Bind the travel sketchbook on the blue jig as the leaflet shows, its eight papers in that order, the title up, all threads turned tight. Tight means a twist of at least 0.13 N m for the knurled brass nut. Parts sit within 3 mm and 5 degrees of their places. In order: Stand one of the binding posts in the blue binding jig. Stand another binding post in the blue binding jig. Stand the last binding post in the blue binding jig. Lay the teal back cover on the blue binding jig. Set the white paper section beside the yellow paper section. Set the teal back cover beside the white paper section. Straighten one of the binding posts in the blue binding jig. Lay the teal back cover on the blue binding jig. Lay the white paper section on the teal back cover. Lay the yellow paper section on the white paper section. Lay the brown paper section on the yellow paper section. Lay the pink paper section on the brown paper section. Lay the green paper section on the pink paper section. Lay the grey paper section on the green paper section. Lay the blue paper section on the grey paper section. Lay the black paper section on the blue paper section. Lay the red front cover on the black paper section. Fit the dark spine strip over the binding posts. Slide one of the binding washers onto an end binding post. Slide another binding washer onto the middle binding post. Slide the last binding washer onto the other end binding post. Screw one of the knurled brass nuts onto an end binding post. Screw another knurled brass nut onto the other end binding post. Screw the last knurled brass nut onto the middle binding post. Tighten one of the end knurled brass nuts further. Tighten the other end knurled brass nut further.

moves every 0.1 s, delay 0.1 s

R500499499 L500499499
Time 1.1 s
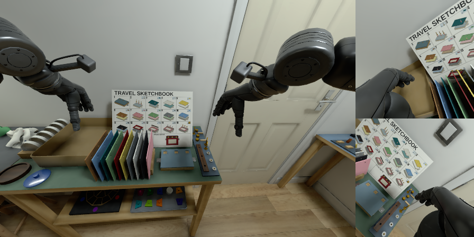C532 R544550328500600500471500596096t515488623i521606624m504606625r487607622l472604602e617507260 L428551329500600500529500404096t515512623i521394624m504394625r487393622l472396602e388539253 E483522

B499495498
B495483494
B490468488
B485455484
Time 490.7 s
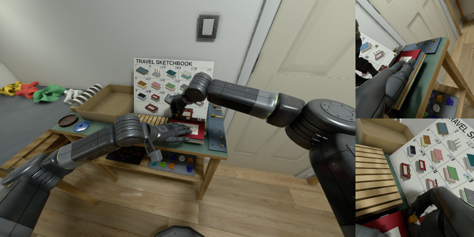C543 R500593355495600500450497587008t510535623i524557625m505560624r490542556l478542551e583548294 L495604319509599508423512438030t556396575i527357597m504346602r482355598l460377585e400586282 E504533

hold
Rt510519493i498491497m500491496r500501500
Rt503506498i499497499m499497499r500499500
R501498501t499499500i500501500m499500500 Lm500523518
Rt500499500i499501500m500501500r500499500
R502499501500496500500t500501500
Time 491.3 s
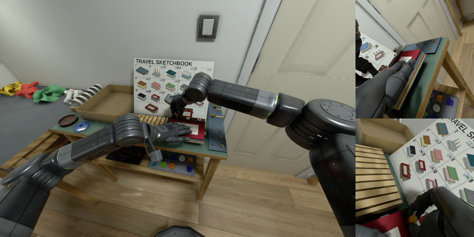C543 R500593355495600500450497587012t510533624i525559625m505561625r490542556l478542551e583548294 L495604319509599508423512438030t556396575i527357597m504347602r482355598l460377585e400586282 E504533

R501499499500481500500t501501500m500501500
R501499499501465500500t500498499i500503499m500504500 Lm500524519
R502499500502455500500t500497499i500503499m500502500
R501500500503453500500
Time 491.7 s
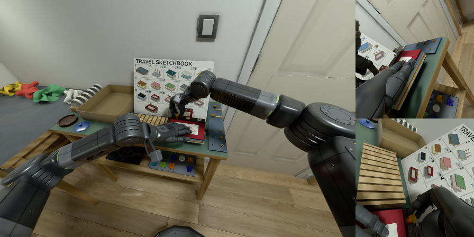C543 R500593355495600499427497569016t510532623i524562625m505563624r490542556l478542551e584550294 L495604319509599508423512438030t556396575i527357597m504347602r482355598l460377585e400586282 E504533

R500500500503452500500i500501500
R500499499502456500500
R500499499501471501500i500499500 Lm501523519
R500499499501487501500t502499501i500500501m500501500r500499502l501498502
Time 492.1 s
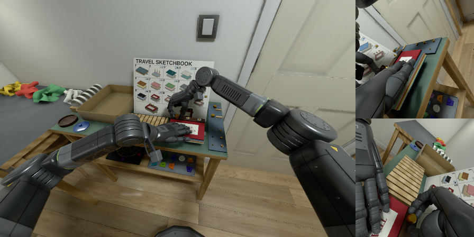C543 R500593355495600499402496517019t510530623i524563625m505563624r490542556l478542551e577557295 L495604319509599509423512438030t556396575i527357597m504347602r482355598l460377585e400586282 E504533

Rt503499501i500501500m501501500r500499506l501498505 Lm500523520
Rt504499501i499502500r500499505l500499504 Lm500523520
Rt503499501i499500500m501501501r500499508l500499507 Lm500522519
Rt502504501i499497501m500497501
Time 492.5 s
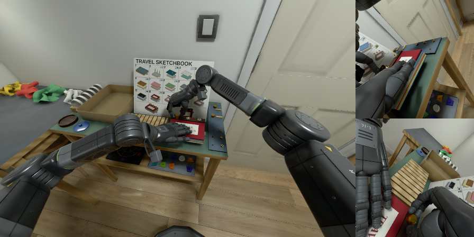C543 R500593355495600500401495511021t513528624i524564625m506564625r490541561l478540555e574557296 L495604319509599509423512438030t556396575i527357597m504347602r482355598l460377585e400586282 E504533

hold
Rt501506500i500495500m500495500
Rt500506500i500494500m500494500
Rt500502500i500498500m500499500
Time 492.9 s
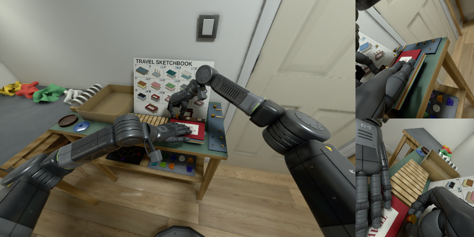C543 R500593355495600500401495511014t515532625i524561626m506561626r490540566l478539560e574557296 L495604319509599509423512438030t556396575i527357597m504347602r482355598l460377585e400586282 E504533

Rt501512496i499494498m500495497r500500498l501500499
Rt503523490i498489495m500490494r500500497l501500497
Rt504530487i497485494m499486493 Lm500522518
R501499500500511500500i497485494r500500497l501500497e510496498
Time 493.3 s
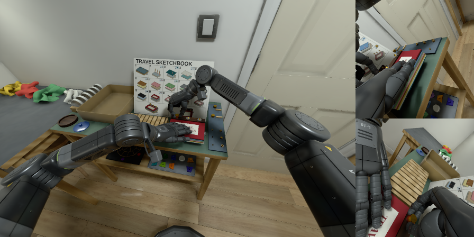C543 R500593355495600500401495511010t515535624i524560626m506560625r490540564l479539558e574557296 L495604319509599509423512438030t556396575i527357597m504347602r482355598l460377585e400586282 E504533

R501499500499528499500r500500497l501500498
R501499500498543500500i498485494l500500498
R501499500498548500500r500500497l500500498 Lm500521518
R500499500498548501500
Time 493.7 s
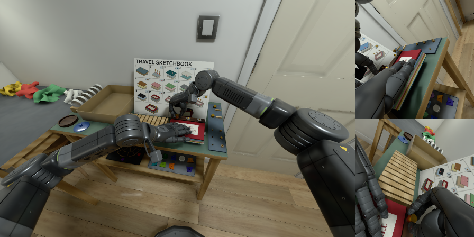C543 R501593356496600500412496547008t511536624i525559625m505559625r490540561l479539555e581555295 L495605319509599509423512438030t556396575i527357597m504347602r482355598l460377585e400586282 E504533

R500499500498549500500t509527488r500501497l500501498e501493500
R500498500498552501500e490501504
R500498501498544501500t512526489m500486493r500501498l500501498
R500498502499525500500
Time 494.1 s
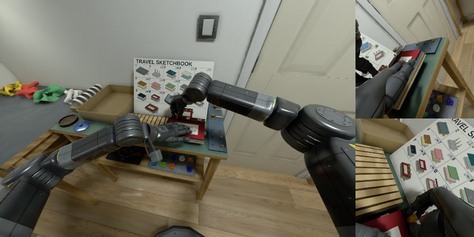C543 R500593355495600500457498590007t509537623i526557625m505560625r490541558l479540553e583552294 L495604319509599508423512438030t556396575i527357597m504346602r482355598l460377585e400586282 E504533

Rt514527488r500501499l500501499
R501498501500502500500
hold
Rt514527488i495487495r499501499l500501499
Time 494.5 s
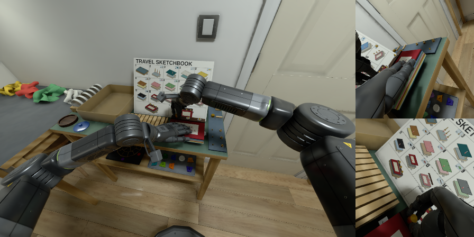C543 R500593355495600500470498595007t509536623i525557625m504559625r490541557l478541552e580551295 L495604319509599508423512438030t556396575i527357597m504347602r482355598l460377585e400586282 E504533

R501499500
Rt515528487i496486494r499501499
Lm501522518
hold
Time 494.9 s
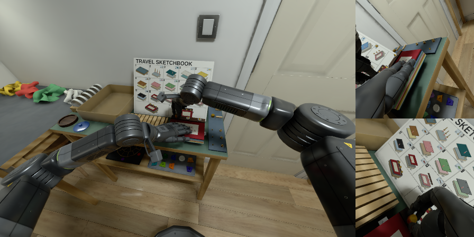C543 R500593355495600500470498595007t511536624i525558625m504558624r490542556l478542551e581552295 L495604319509599508423512438030t556396575i527357597m504347602r482355598l460377585e400586282 E504533

Rt514528487i495483493m501489495r500501500
hold
Lm500521517
R500499499
hold
Lm500522518
Rt508516494i497489496m500494497
R500499500t501502500i500499500m500499500 Lm500522519
R500498501t500499500i500501500m500501500
Rt501499500i500502500m500501500
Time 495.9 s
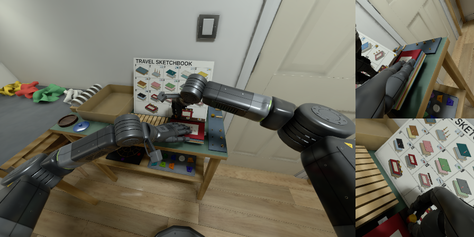C543 R500593355495600500470498595010t511534624i525560626m505559625r490543556l478542551e581552295 L495604318509599508423512438030t556396575i527357597m504347602r482355598l460377585e400586282 E504533

R500499500500492500500t501501500i499500500 Lm500521519
R500499499501474500500t501501500i500501500m500501500
R501500500502459500500t502495500i500505500m500506500r500499501l500499501e512505496
R501500500503451500500t503494499i500505499m501508500r500500503 Lm500520518
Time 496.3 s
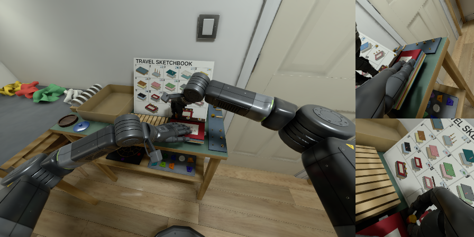C543 R500593355495600499452498588014t511532624i524562626m505560625r490543556l478542551e582552294 L495604318509599508423512438030t556396575i527357597m504346602r482355598l460377585e400586282 E504533

R502500500503450500500t504495499i499503499m501508500r500499504l501498505
R501500500503450500500t502499500m501502500r500497505l501499503 Lm501520517
R501500500502450500500m500498500r500498506l501499506e475510507
R500499500502457501500
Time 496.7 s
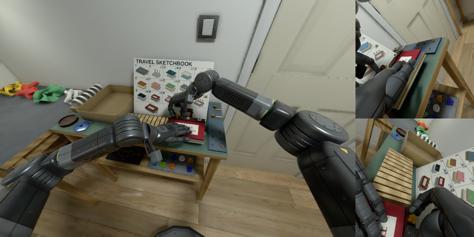C543 R500593356496600500409496541024t515528624i524565625m506568625r490540561l478540555e582557294 L495604319509599508423512438030t556396575i527357597m504346602r482355598l460377585e400586282 E504533

R500499499502475501500r500501503l500499504 Lm500521517
Rr500500502 Lm500522518
hold
R502499500500500500500
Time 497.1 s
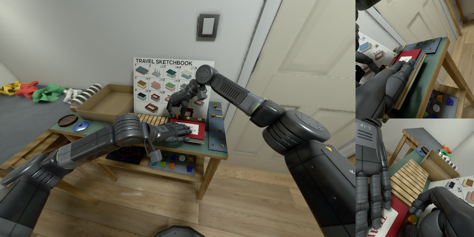C543 R500593355495600500401495512022t515528624i523565625m506565625r490540565l478539559e575558296 L495604318509599508423512438030t556396575i527357597m505347602r482355598l460377585e400585282 E504533

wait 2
R500499499
hold
Rt500504500i500496500m500496500
Lm500521518
